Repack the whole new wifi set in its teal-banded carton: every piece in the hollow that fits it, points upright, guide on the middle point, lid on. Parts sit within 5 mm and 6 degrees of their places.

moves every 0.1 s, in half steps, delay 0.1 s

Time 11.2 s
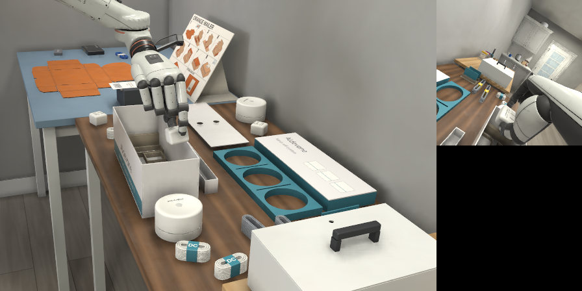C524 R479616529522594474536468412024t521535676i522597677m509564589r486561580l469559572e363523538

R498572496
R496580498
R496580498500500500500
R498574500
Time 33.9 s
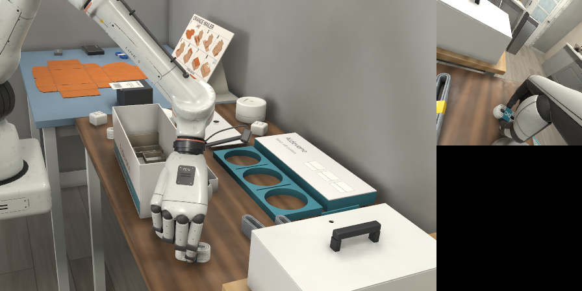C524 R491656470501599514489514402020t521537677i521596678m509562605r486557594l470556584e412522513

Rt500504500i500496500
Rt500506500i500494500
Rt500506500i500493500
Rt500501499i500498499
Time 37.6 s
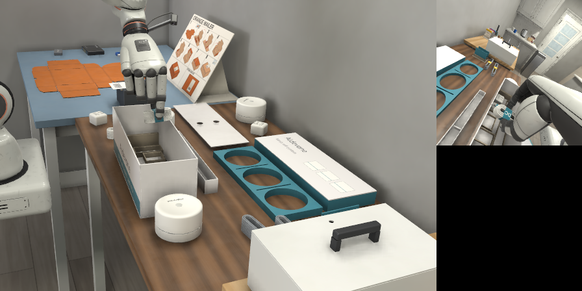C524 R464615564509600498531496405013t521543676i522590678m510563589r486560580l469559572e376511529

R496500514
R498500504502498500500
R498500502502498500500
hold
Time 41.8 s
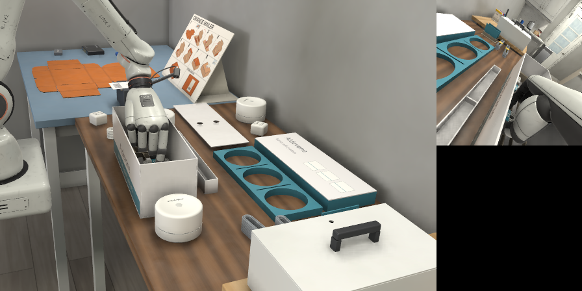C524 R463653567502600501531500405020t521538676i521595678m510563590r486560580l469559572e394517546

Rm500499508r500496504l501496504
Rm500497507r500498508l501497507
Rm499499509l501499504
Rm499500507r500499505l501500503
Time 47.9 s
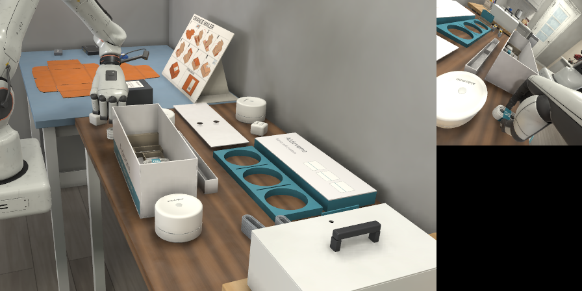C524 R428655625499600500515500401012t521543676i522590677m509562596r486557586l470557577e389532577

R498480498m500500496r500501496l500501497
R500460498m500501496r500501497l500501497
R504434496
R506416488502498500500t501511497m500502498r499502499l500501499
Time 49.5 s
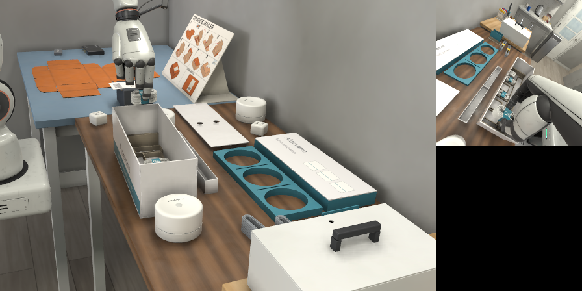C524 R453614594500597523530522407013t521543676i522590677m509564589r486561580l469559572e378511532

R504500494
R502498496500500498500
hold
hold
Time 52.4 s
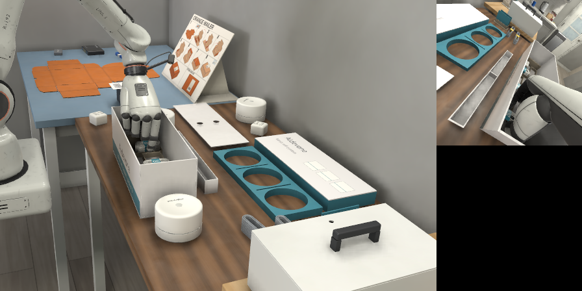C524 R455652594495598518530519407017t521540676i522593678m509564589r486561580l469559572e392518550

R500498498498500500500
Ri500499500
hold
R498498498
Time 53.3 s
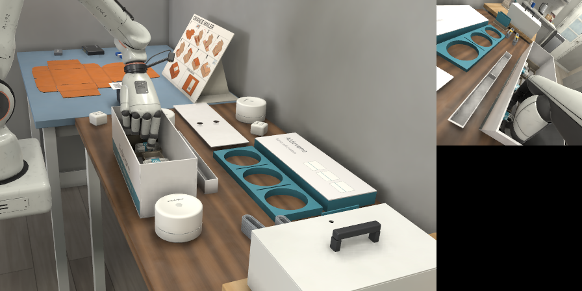C524 R455648593495598517530518406018t521540676i522593678m509564589r487561580l468559572e390517548

R500410498r499496504
R500400498i499502500m500498510r499498508l502497505
R498402500m500499505r500499506l502498508
R492402510500498500500i500501500m500497507
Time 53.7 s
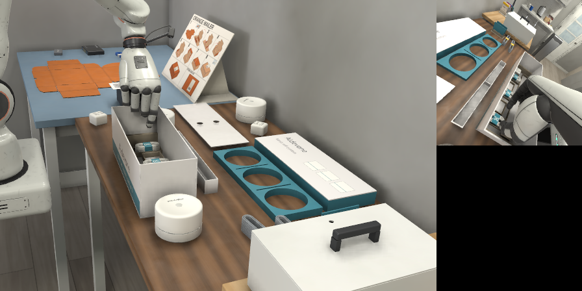C524 R455627594495598517531518406020t521538676i521596678m510562597r486557588l470556578e384513540

R480414524498494500500t500496500i500503500m499498506r500500503l500499505
R457446550494490500500t500490500i500509500r500500503l500500503
R439480573492484498500t500490500i500509500m500500503r500500503l500500502
R431500587492482498500m500501502r500500503
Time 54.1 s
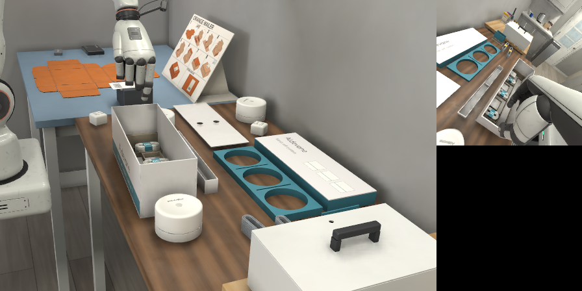C524 R446615603495599513538514409031t521530676i521604678m509560603r486557592l470556584e381513540

R429500587494482498500m500501502l501500501
R427500587494482498500m500502502
R429502585496482498500
R429510585496482500500
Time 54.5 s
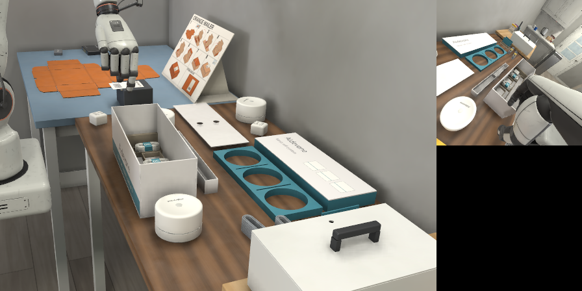C524 R431615622496600507550508414035t521527676i521606678m509562605r486557593l470556585e380516551

R429520583496482498500
R433534579496482498500
R437546575496484498500
R441558571498484498500
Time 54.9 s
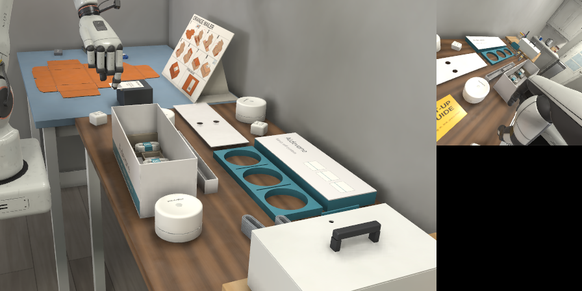C524 R417622640498600502560502420036t521527676i521606678m509562605r486557593l470556585e377522566

R443564565498484498500
R455556551500488498500
R472540536500492500500
R482524520
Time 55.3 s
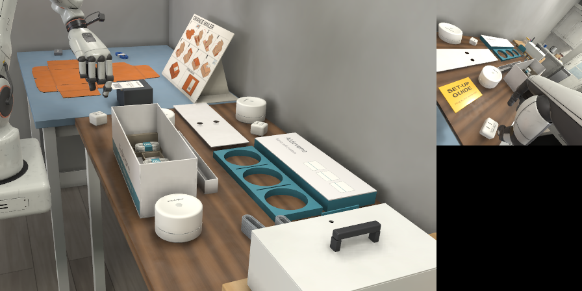C524 R408634652500600499567499426036t521527676i521606678m509562605r486557594l470556585e374530578

R492510508
R496504502
R498500500502498500500
hold
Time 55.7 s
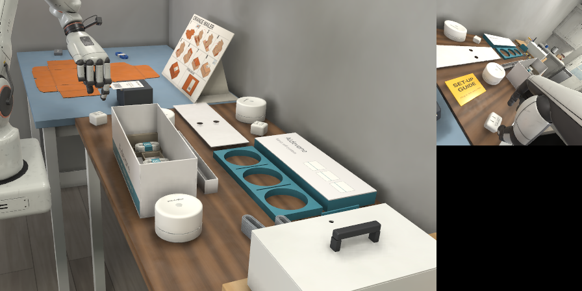C524 R406635653500600499568499427036t521527676i521606678m509562605r486557594l470556585e373531579

R500498498
hold
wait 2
R500520498
R500542500500502500500
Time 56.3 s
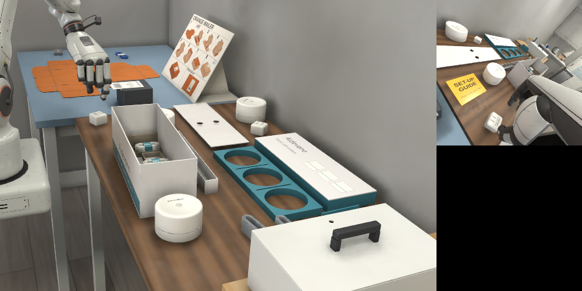C524 R406635653500600500568500427036t521527676i521606678m509562605r486557594l470556585e373531580

R502556500
R502556500
R500550498
R500538498
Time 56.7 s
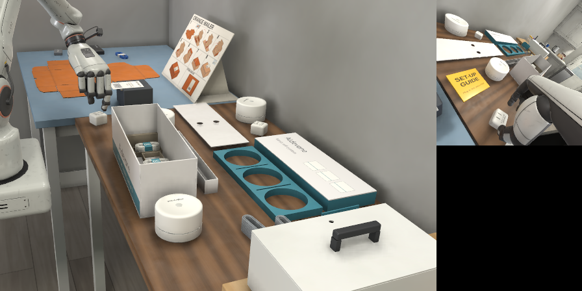C524 R407648653500600499567499426036t521527676i521606678m509562605r486557594l470556585e374536584

R500526498
R500522498
hold
R500500498
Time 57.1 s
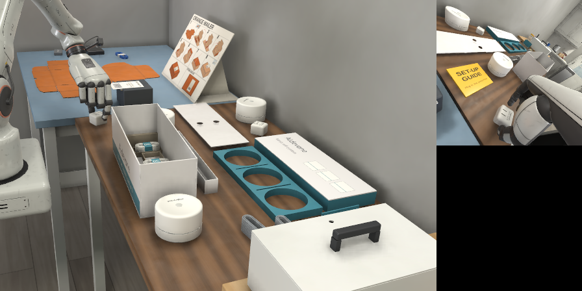C524 R407654653500600499568499426036t521527676i521606678m509562605r486557594l470556585e374538586

hold
Rt500502500i500498500
Rt500508500i500492500
Rt500501500i500499500
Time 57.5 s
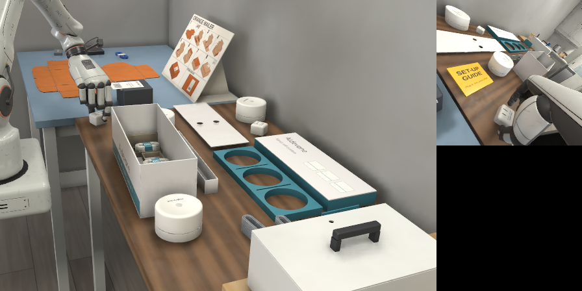C524 R407654653500600499568499426034t521528676i521605678m509562605r486557594l470556585e374537586

Rt500504500i500496500m500500499r500500499l500500499
Rt500500501m499500500r499500500l500499500
Rt501503500i500496500
Rt501504500i500496500m500500501r500500501
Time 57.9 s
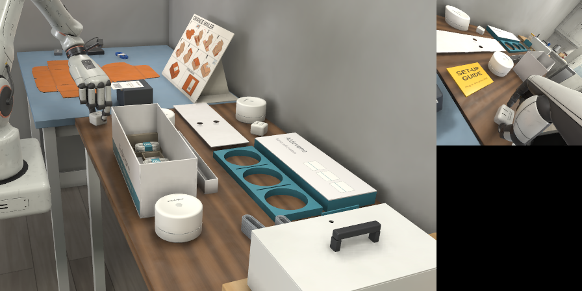C524 R407654653500600499568499426028t521532677i522600678m509562605r486557593l470555584e374537586

Rt500505500i499496500
Rt499500500i500499500
Rt500505499i500494499m500500498r500501498l500501499
Rt501511497i502488497m500499495r500500496l501500496
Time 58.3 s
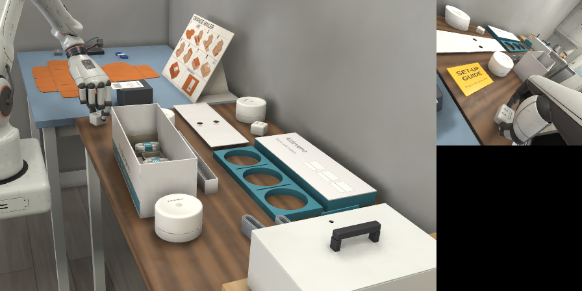C524 R407654653500600499568499426025t521534677i521599678m509562605r486557594l470555585e374537586

Rt502514497i502486497r500500496l501501496
Rm500500495r500500496l501501496
Rt501515497i501486497m500500495r500500496l501501496
Rr500500496
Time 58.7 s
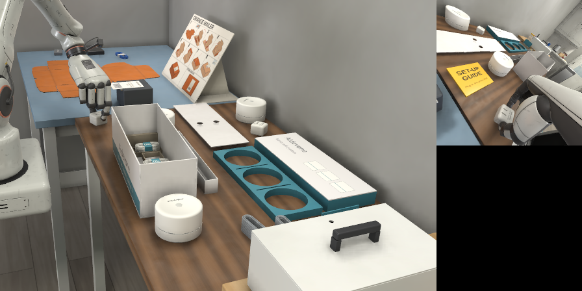C524 R407654653500600499568499426023t522535676i522597678m509561599r486557589l470556580e374537586

Rm500500496r500501496l500501497
Rt501514497m500500496r500501496l500501497
R500496498
R500480498m500501496r499501497l500501497
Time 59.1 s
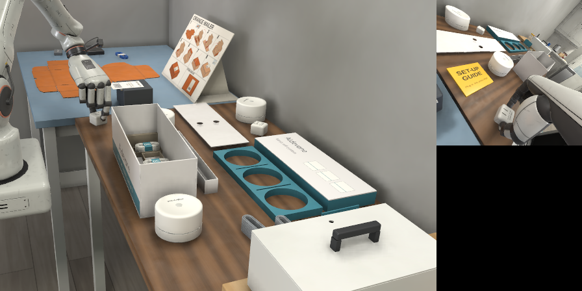C524 R407654653500600499568499426023t521535676i521597678m509561593r487557583l470558576e374537586

R500460496
R504438490
R512424478500502500500m500502498r500502498l500501499
R526420458502506500500
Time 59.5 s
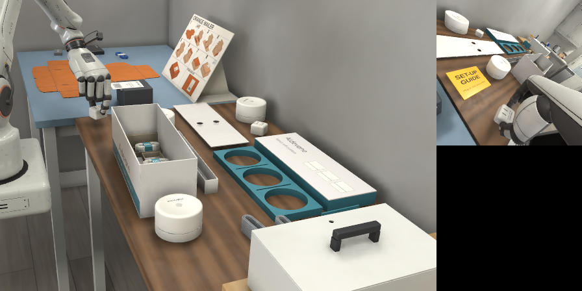C524 R407644652500600500568500426023t521535676i521597678m509562590r486558581l469559573e374532580

R537428438502508500500
R543434428502508500500r499502499
R545436425502510500500
R547442423502510498500
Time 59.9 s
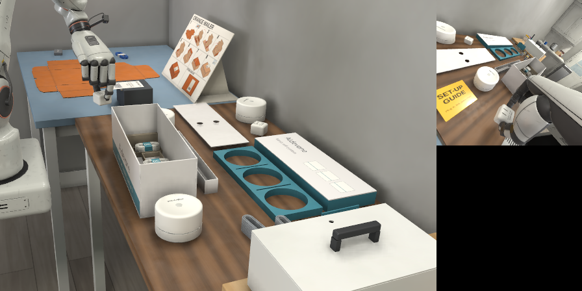C524 R415629639500600503563502423024t521535676i521597678m509564589r486561579l469559573e376521564

R549448419502510498500
R551454417502510498500
R553458413502512498500
R553468411500512498500
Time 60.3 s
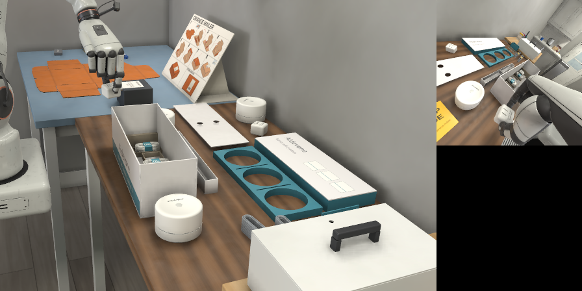C524 R426618622500600506558505418024t521535676i521597678m509564589r485561579l469559573e377514547

R555478411500510498500
R555488409502510498500
R555494407502512498500
R555498407502512498500
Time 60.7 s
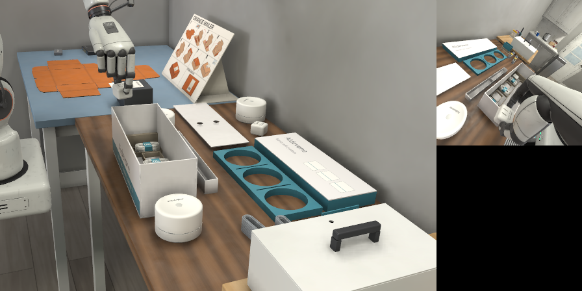C524 R438614603501600509551507414024t521535676i521597678m509564589r485561579l469559573e375511534

R557500407502512498500
R557500407502512496500
R557498407502512496500
R557498407502512496500
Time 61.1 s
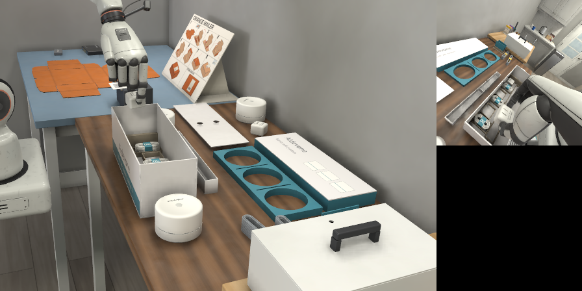C524 R450614583503599512544510411024t521535676i521597678m509564589r485561579l469559573e371510524

R557500409502512496500
R555500407500512496500
R553500411500512496500
R543500428500510496500
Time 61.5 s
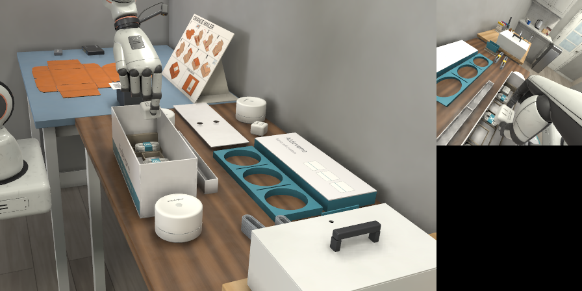C524 R462614564505599515536512408024t521535676i521597678m509564589r485561579l469559573e368510521

R533500448500506498500
R518500470498504498500
R510500484
hold
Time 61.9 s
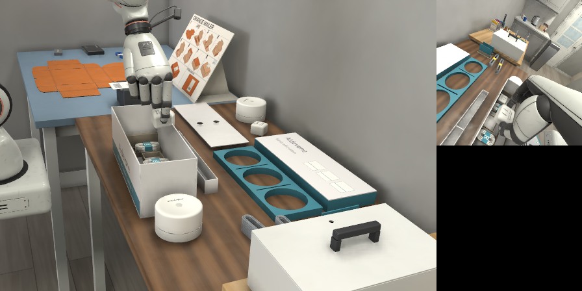C524 R468614554506599515532513406024t521535676i521597678m509564589r485561579l469559573e367510521

R502498496
hold
hold
R500500500
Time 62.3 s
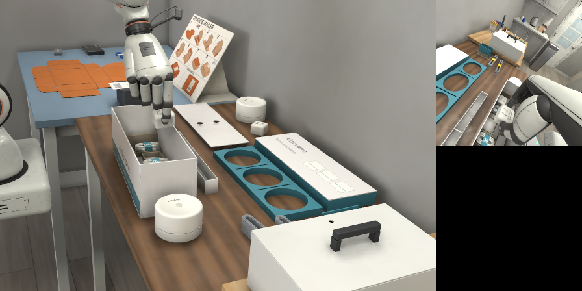C524 R468614553507599515532512406024t521535676i521597678m509564589r485561579l469559573e368510521

hold
hold
hold
R502518498504500502500
R504540498506500504500
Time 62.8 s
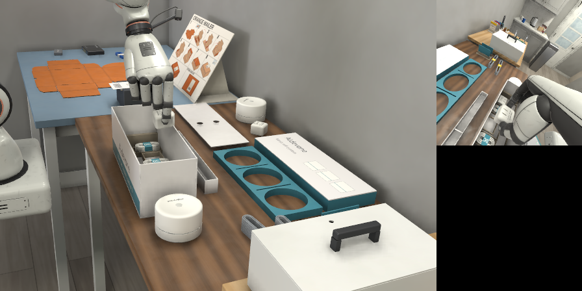C524 R468614554507599515532512406024t521535676i521597678m509564589r485561579l469559573e368510521

R502562498
R500576498502498500500
R498580498
R498578498
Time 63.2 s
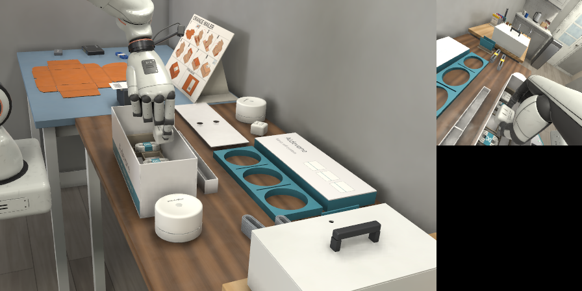C524 R469629554505598517533515407024t521535676i521597678m509564589r485561579l469559573e375511525

R498576498
R500568498t500514497
R498550498
R498532498
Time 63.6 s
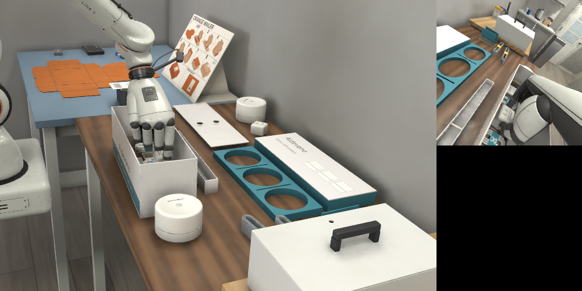C524 R469645553505598517533515407024t521535676i521597678m509564589r485561579l469559573e383512530

R498518498
R498512496
R498506496
R498504496500500502500
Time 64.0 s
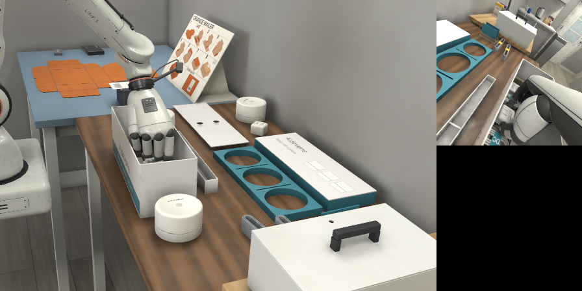C524 R469649553505598517533515407024t521535676i521597678m509564589r485561579l469559573e384512531

R500504500496500504500
R502506502492500506500
R504508504490500508500
R504508504490500508500t501511498i502489498
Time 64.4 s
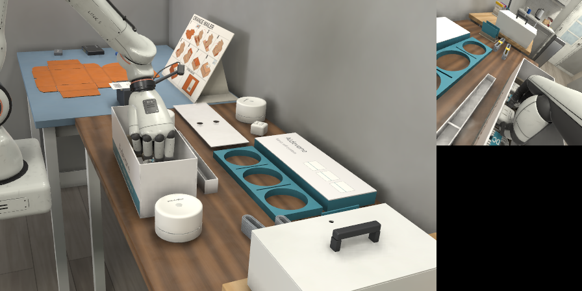C524 R469650553502599514532512406024t521535676i521597678m509564589r485561579l469559573e388513534

R500506502494498506500t500504499i500496499
Rt500499500i500501500
Rt500499500i500501500
Rt500498500i500502500
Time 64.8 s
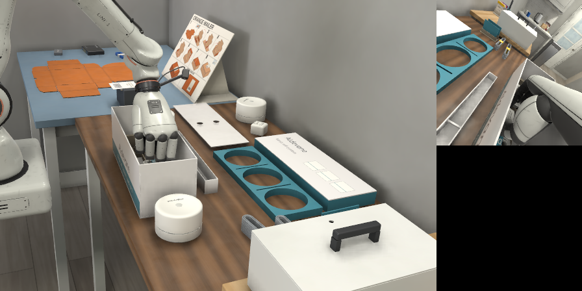C524 R469651554498599510533510406026t521534676i521599678m509564589r485561579l469559573e391514536

Rt500498500i500502500
Rt500497500i500502500
Rt500498500m500500501r500500501l500500501
Ri500501500m500499507r500499502l500500504
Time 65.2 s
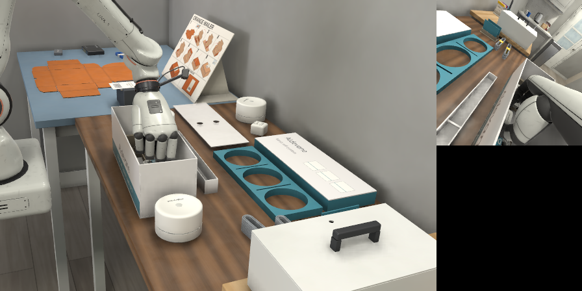C524 R469651554498599510533510406030t521531676i521601678m509564589r485561580l469559573e391514536

Ri500501500m500499508r500497508l501497507
Rm500500508r500498505l501498504
Rm500500508r501496506l501498506
Rt501500500m500500503r500497505l501498504
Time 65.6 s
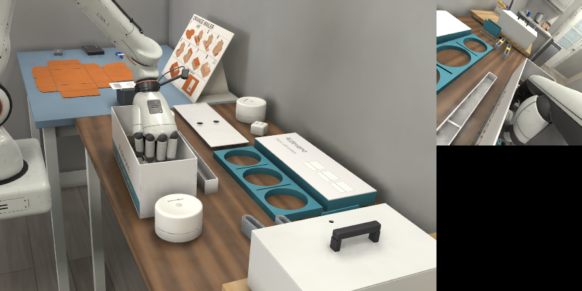C524 R469651554498599510533510406031t521531676i521602678m509563599r486557587l469557579e391514536

R500496500m500500503l501498504
R500482500m499500503r500500503l501500502
R500462498r500501502l501500502
R500436498m500500502r500501502
